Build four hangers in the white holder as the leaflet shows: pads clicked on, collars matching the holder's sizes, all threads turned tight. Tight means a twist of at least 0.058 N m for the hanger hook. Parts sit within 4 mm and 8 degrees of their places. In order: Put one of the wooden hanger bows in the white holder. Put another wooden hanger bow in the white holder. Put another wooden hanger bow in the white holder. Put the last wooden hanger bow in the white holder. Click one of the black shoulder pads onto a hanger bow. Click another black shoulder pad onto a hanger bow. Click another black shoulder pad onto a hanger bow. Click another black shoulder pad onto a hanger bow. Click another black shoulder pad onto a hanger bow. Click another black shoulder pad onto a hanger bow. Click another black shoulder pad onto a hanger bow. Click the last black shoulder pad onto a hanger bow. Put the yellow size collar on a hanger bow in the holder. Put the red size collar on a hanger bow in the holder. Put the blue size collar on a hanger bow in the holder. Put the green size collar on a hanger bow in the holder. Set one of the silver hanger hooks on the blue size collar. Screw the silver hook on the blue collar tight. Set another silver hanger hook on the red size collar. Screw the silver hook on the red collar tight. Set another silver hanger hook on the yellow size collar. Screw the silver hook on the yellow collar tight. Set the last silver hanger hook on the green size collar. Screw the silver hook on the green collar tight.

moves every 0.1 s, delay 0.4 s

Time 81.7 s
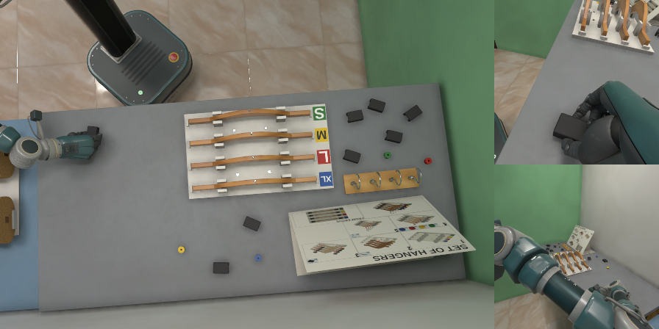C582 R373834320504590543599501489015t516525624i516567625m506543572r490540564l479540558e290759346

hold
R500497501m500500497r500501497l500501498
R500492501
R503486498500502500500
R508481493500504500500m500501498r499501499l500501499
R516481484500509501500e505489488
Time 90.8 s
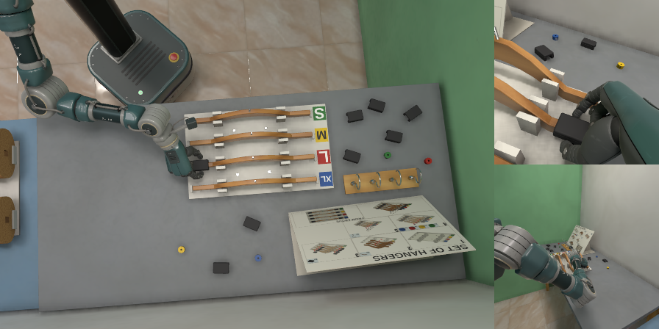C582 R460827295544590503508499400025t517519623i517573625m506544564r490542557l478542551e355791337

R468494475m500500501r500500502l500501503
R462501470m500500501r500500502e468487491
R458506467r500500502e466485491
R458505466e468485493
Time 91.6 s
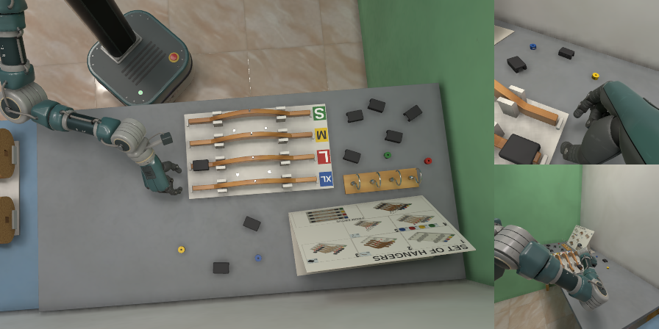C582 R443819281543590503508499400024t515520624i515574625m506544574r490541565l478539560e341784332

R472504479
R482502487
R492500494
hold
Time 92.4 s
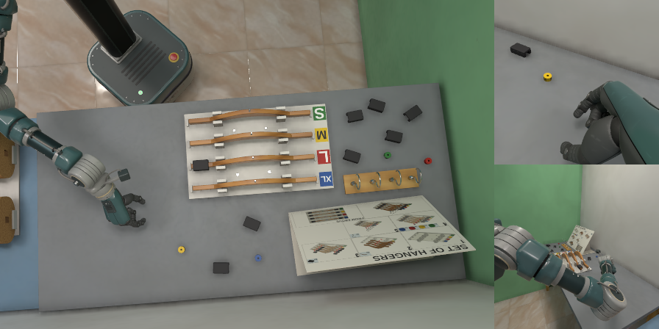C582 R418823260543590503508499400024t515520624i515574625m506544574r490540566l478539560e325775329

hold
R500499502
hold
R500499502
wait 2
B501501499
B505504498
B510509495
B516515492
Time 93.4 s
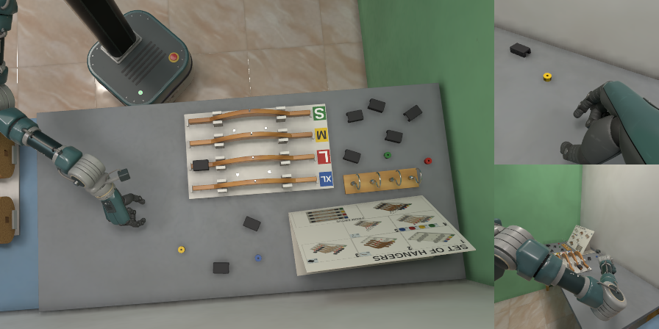C582 R418823260543590503508499400024t515520624i515574625m506544574r490540566l478539560e325775329

B522521489
B527525487
B531529485
B535533483
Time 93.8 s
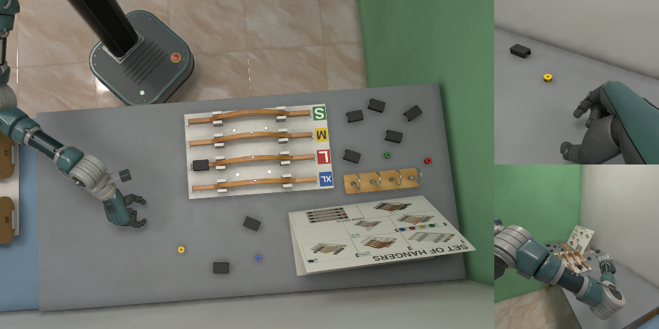C582 R420823259543590502507499400024t515520624i515574625m506544574r490540566l478539560e327775330

B540537481
B544540479
B547543477
B550545476
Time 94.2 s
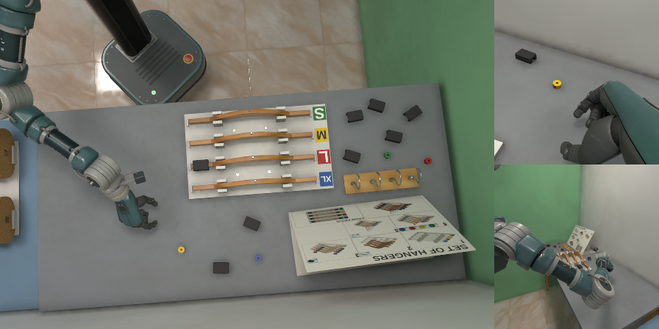C582 R429823258543590501503499400024t515520624i515574625m506544574r490540566l478539560e338775332

B552547474
B554549474
B555550473
B555551473
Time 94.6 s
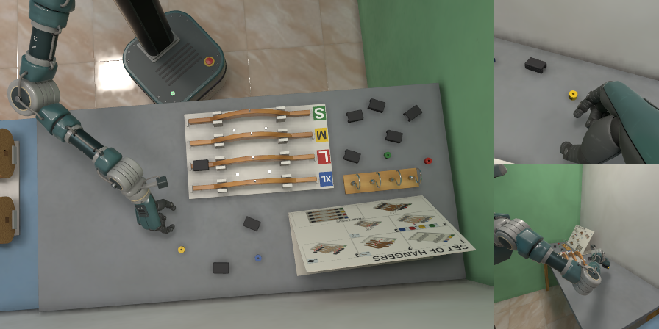C582 R443823255543590498497499400024t515520624i515574625m506544574r490540566l478539560e356775334

B555550473
B555550473
B554549474
B553548474
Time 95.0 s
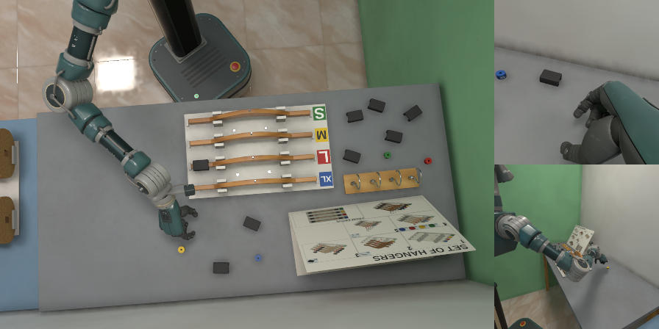C582 R459823250543590495489499401024t515520624i515574625m506544574r490540566l478539560e378775336

B550546476
B547543477
B544540479
B541537480
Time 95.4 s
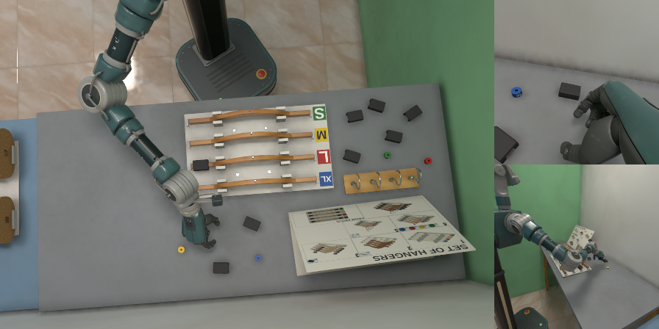C582 R475823244542590491482499402024t515520624i515574625m506544574r490540566l478539560e401775335

B536533482
B532529484
B527525487
B522521489
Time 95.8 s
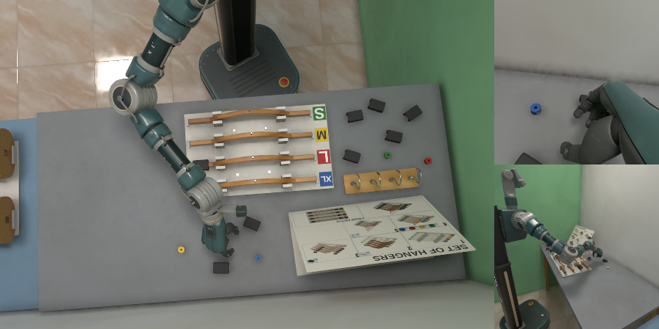C582 R488823237542590489475499403024t515520624i515574625m506544574r490540566l478539560e421775334

B516516492
B511511494
B506505497
hold
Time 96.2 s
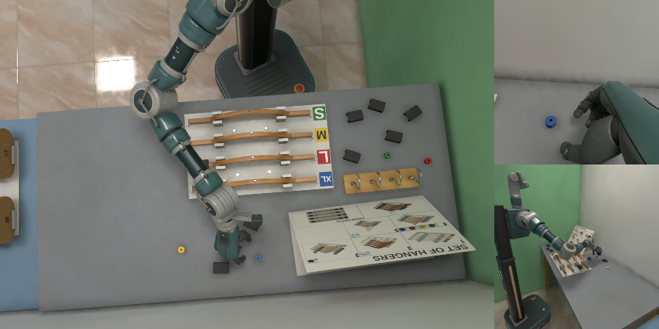C582 R497823233541590487471499404024t515520624i515574625m506544574r490540566l478539560e435775332

hold
hold
hold
R501499501t500499500i500501500
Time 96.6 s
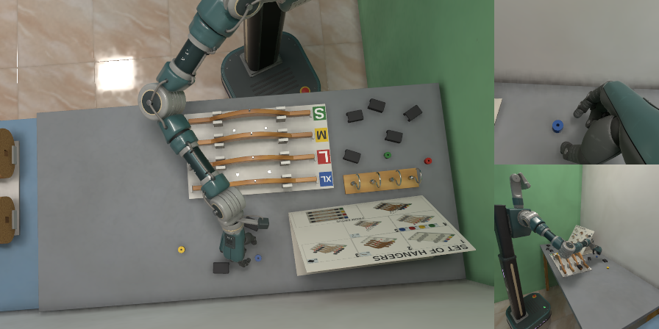C582 R500823231541590486470499405024t515520624i515574625m506544574r490540566l478539560e440775331

R498498500500499502500t500497500i500503500
R494497498501497504500
R489494496502495507500
R485493494503493510500
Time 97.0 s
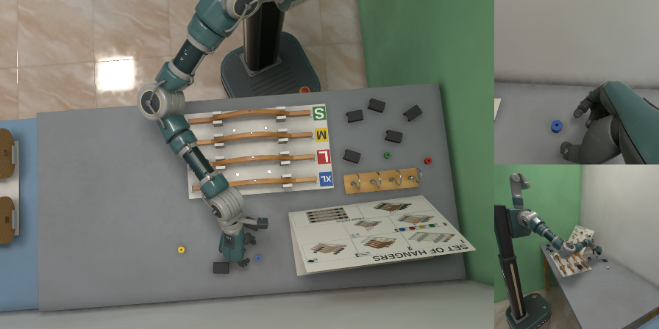C582 R499823231541590486470499405024t515520624i515574625m506544574r490540566l478539560e440775331

R482491492503492512500
R480491491504491514500
R479491491503490514500
R480492491503490514500
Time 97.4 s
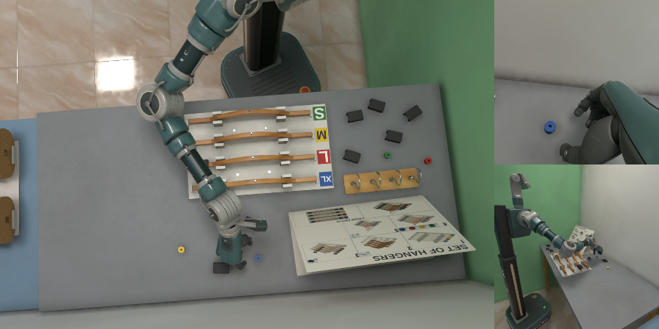C582 R496822229535593490475499403028t515517624i515577625m506544574r490540566l478539560e440773329

R481494492502491513500
R483497493501492512500
R487504496500494509500
R492510498500496506500
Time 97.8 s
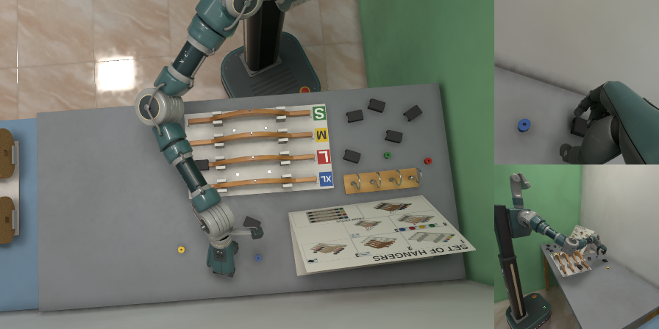C582 R487819225517599498488500401028t515517624i515577625m506544574r490540566l478539560e441768325

R497511499
R500508500
hold
R500501502
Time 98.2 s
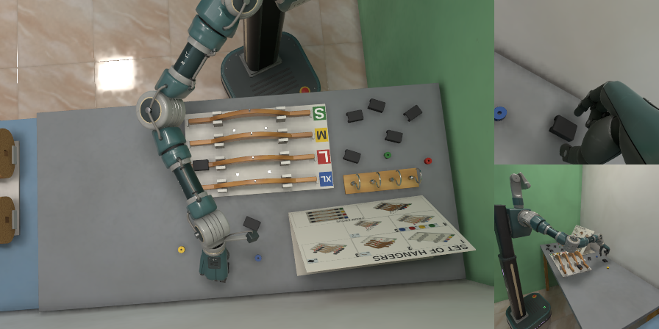C582 R480820222502600500499500400028t515517624i515577625m506544574r490540566l478539560e442765322

hold
hold
R500503498500500501500
R499507495
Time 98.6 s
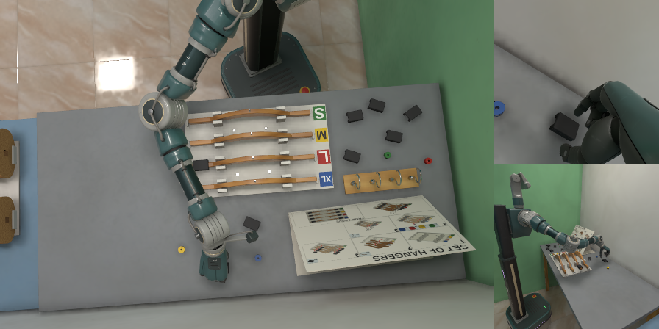C582 R479823222500600500500500400028t515517624i515577625m506544574r490540566l478539560e443766322

R499513492
R498516491499499500500
R499517494
R500514498
R500510501
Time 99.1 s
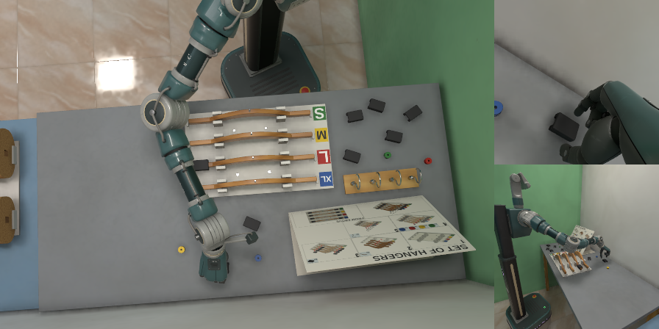C582 R479825220500600500499500400028t515517624i515577625m506544574r490540566l478539560e445767321

R500507502
R500503502
hold
hold
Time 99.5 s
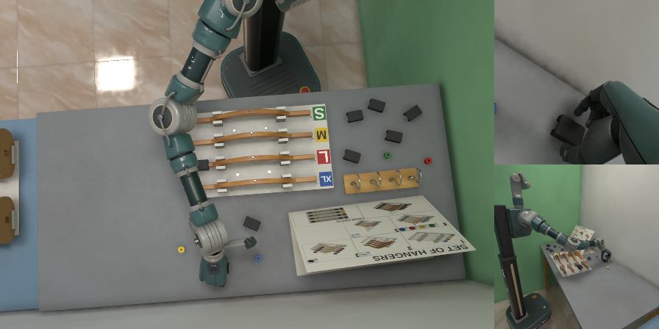C582 R478831217500600500500500400028t515517624i515577625m506544574r490540566l478539560e449769319

hold
hold
Rt500504500i500498500
Rt500509500i500492500
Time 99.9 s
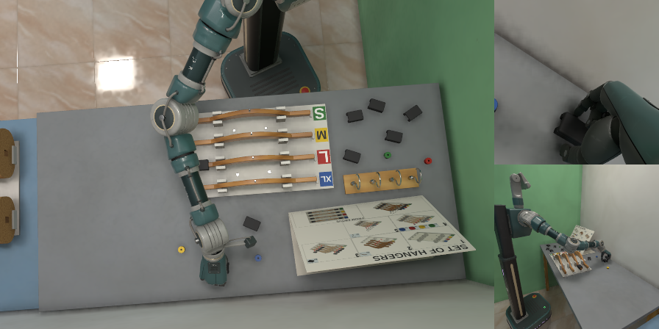C582 R478834217500600500500500400028t515517624i515577625m506544574r490540566l478539560e450770319

Rt500513500i500488500
Rt500511500i500488500
Rt500503499i500497499
Rt501509497i501491497m500500498r500500498l501500498
Rt502517495i503484495m500500497r500500497
Rt502519494i503482494m500500497l501500497
Rt502519494i503481494m500500497r500500497
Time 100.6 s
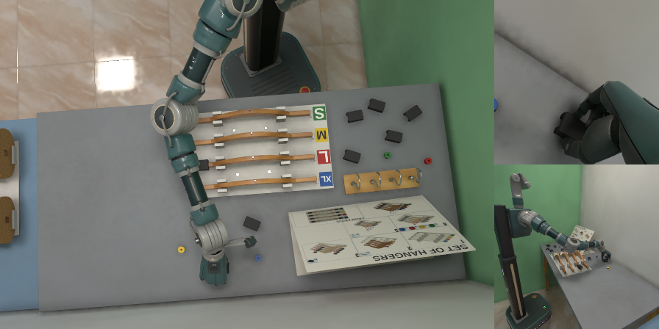C582 R478834217500600500500500400016t515526625i515569626m506544574r490540566l478539560e450770319

Rm500500497r500500497l501500497
Rm500500497
Rm500500497r500500497l500500498
Rm500500497l500500498
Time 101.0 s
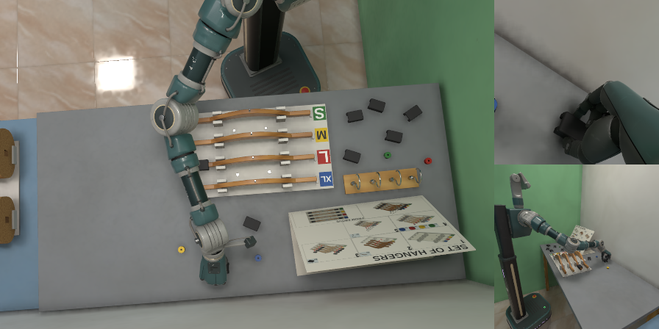C582 R478834217500600500500500400014t515527624i516568625m506544571r490540564l479539558e450770319

hold
R500495501m500500497r500501498l500501498
R500490503
R499483508501500500500
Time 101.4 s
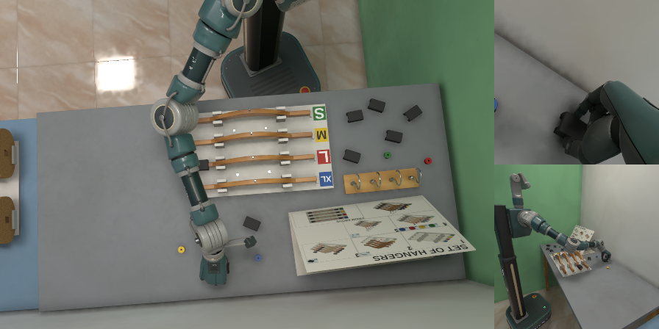C582 R478834217500600500500500400014t515527624i516568625m507544567r490540560l479539555e450770319

R497479517501499500500t502519495m500501498r500501498l500501499
R494480529502499500500e471486514
R492484540503498500500e464482520
R490488547504498500500r500502499l500501499e462478523
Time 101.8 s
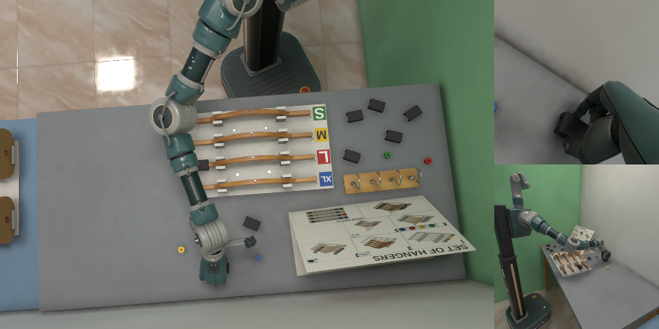C582 R478831218500600500500500400014t515527624i516568625m507544564r490541558l478540552e449770320

R490490550504498500500
R490491551504498500500
R490490552505498500500
R489490552505498500500
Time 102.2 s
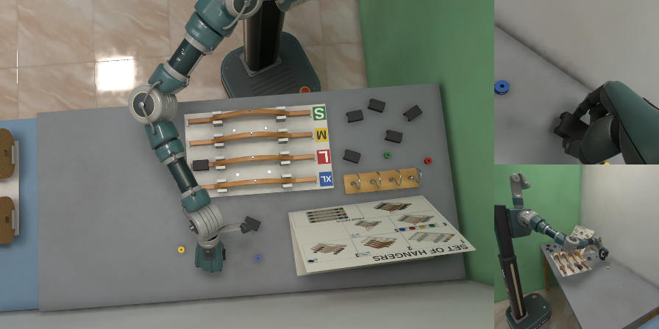C582 R475824230499600503502503400015t515527624i516568625m507545563r490541556l478541552e437764325

R489491551504498500500
R490493550504498500500
R491495548504498500500
R492500539504499500500
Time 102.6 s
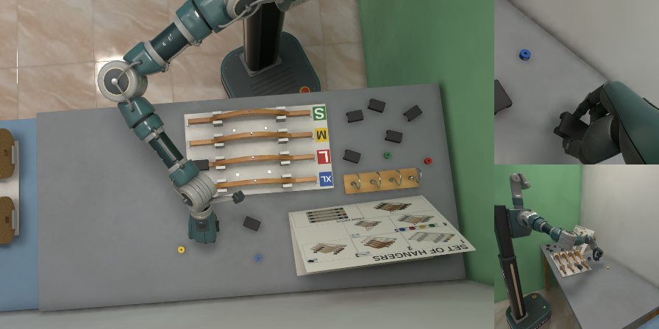C582 R470820252499600508505508400015t515527624i516568625m507545563r490543556l478542551e422750336

R494505528503499500500
R497508516
R499508507
hold
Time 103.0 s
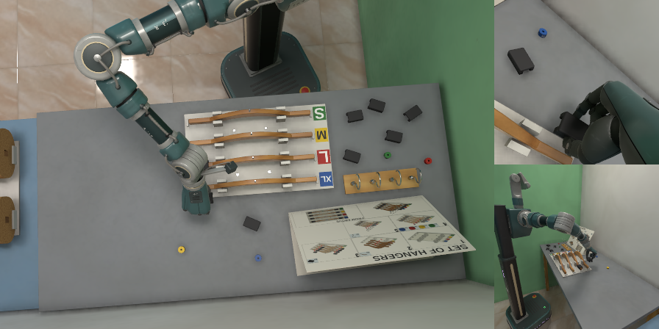C582 R465818272498599513508513401015t515527624i516568625m507545563r490543556l478542551e416724341

hold
hold
R500501501
R499502502
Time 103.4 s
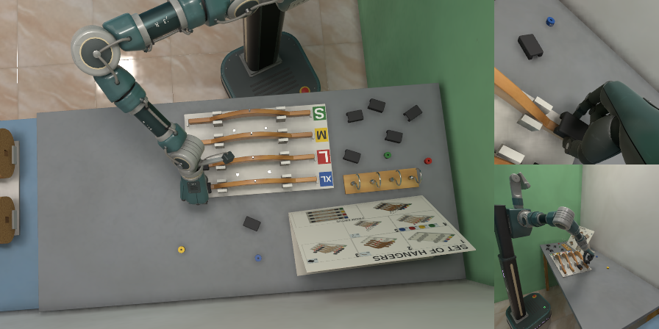C582 R464821277498599516508516402015t515527624i516568625m507545563r490543556l478542551e416718342

R498504502
R498505503
R498506503
R499506502500501500500
R500504503
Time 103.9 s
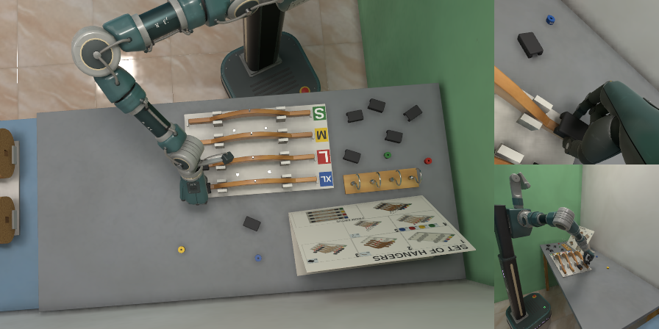C582 R463822277498599516508516402015t515527624i516568625m507545563r490543556l478542551e416719342

R500502504
R500500505498500500500
R500500505497500500500
R500502504493500499500
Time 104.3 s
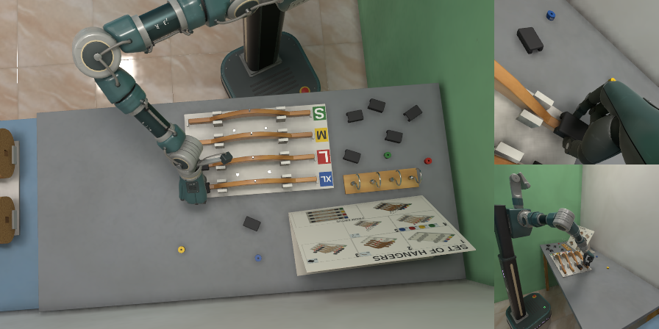C582 R463824278499599516508516402015t515527624i516568625m507545563r490543556l478542551e416720342

R500503504490500499500
R500502503490500499500
R501501501493500500500
R501501501496500500500
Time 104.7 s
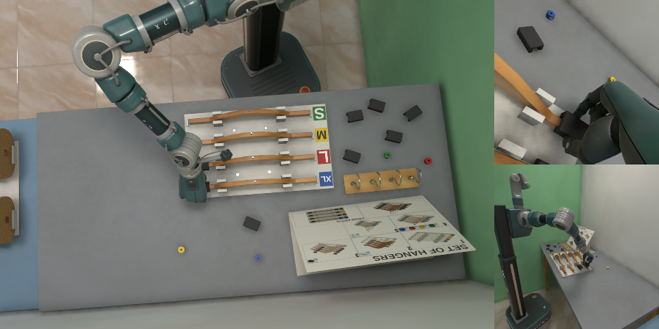C582 R462825279499599513507513401014t516527624i516568625m507545563r490543556l478542551e416720342

R501500501
Rt503519495r499500500
hold
Rt503523492i502477492
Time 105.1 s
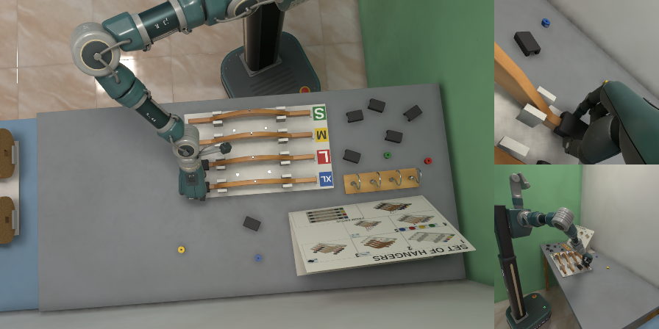C582 R462826279500600501507501400015t515527624i516568625m507545563r490543556l478542551e415719343

R501501501t504536484i505464484m500500501r500500501l501499501
R502502501t505542480i507459480
R500502501t506542479i508459479
R498501501i508458479r500500499l500500499
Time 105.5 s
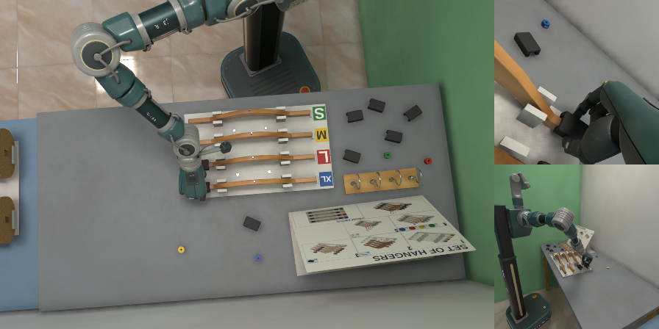C582 R462826279500600500508500400015t516527624i516568625m507545563r490543556l478542551e415720343

R499502501m500500499
R501504500
R501507500
R500511501
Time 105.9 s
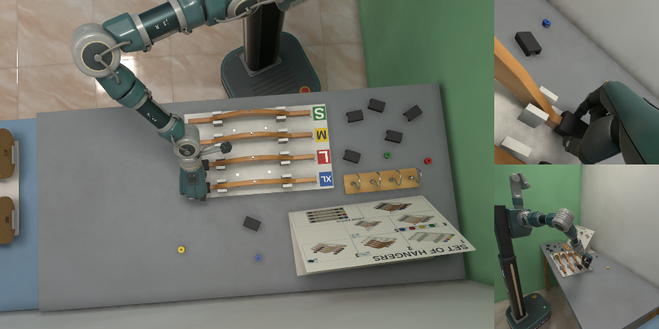C582 R462827279501600500508500400013t516529624i515568625m507545563r490543557l478541552e415720343

R500511501
R500509501
R500505500
R500501500501500500500
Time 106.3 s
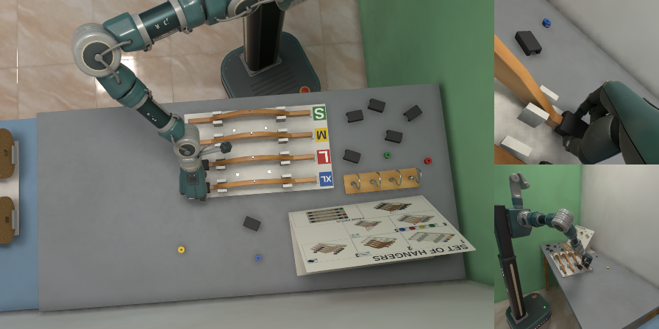C582 R463827279500600500508500400013t516529624i515568625m507545562r490542556l478541551e415721343

R500497500500497500500
R500494500500495500500
R501493501500502501500
R501494501500511500500t504541479r500501500
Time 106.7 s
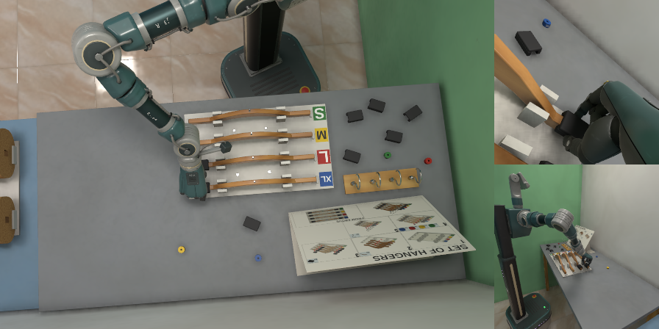C582 R463827279501600500508500400013t516529624i515569625m507545562r490542556l478541551e415721343

R501497501500507500500
R500499500500498500500
R500499500
R500499501500498500500
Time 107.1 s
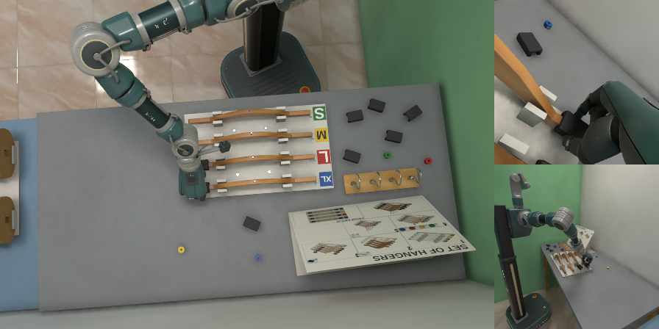C582 R462826279500600500508500400013t516529624i515569625m507545562r490542556l478541551e415719343

hold
hold
R500503501t504532486i506467486
R500505501t501512497i502488497
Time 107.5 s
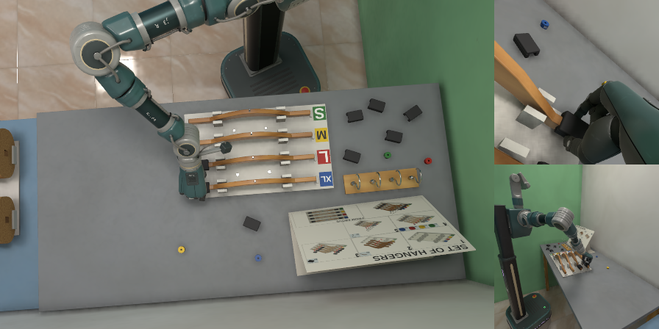C582 R462825279501600500507500400013t515529624i515569625m507545562r490543556l478541551e415719343

R501505501t500499500i500501500
Ri499502500
Rt500499500i500502500
R500499501t500499500i500502500
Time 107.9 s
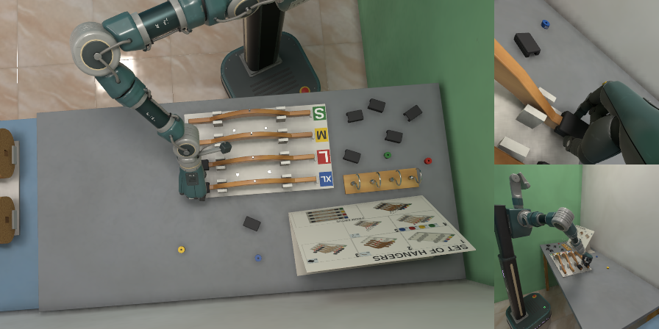C582 R462826279500600500508500400013t516528624i515568625m507545562r490543556l478541551e415719343

R500495501t500494500i500505500m500500502r500499501l500499501
R501490501t500488500i500509500m500499506r500499502l501498503
R503481500t500490500i500506500m500498507r500498506l500499504
R506473498499501500500t500495500i500502500m500499507r500499504l501499503
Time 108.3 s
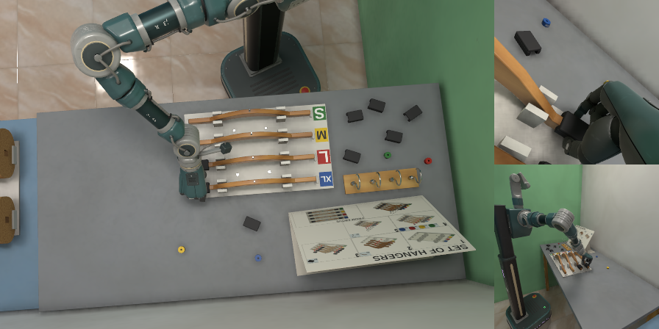C582 R462827279501600500507500400017t515526624i515571625m507545562r490543556l478541551e415721343

R515470493499505500500i500498500m500500506r500499507l501499506
R526473487500509500500r500499505
R537481481501512500500
R543488476501514500500m500500501
